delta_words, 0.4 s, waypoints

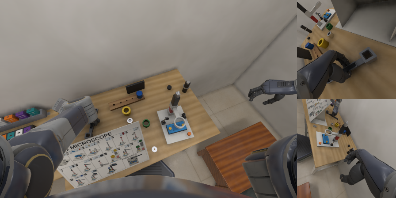R 526 550 305, 0 100 0, -90 0 44, 44, tips 15 17 124, 24 76 126, 6 76 125, -10 40 66, -21 39 59. L -372 837 291, -15 99 1, -99 -15 2, 16, tips 15 -32 124, 24 -63 125, 6 -63 125, -10 -40 60, -21 -39 55. Base. Head 0 60. Camera 853, 0 87 49, 100 0 0

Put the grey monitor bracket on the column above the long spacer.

R right 0 tipaway 0 open 1t500500500r500500500l500500500 L up 18 tipaway 0 close 14t503476491i498511497m500511495r500499497l500499498 B500500500 E500500
